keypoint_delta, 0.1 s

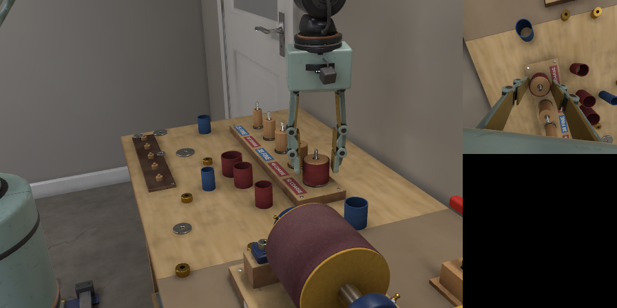R 152 427 899, 0 100 0, -100 0 5, 66. Base. Camera 1300, -3 41 91, 100 6 0

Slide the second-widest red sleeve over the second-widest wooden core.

R500494500500500500500500500 B500500500
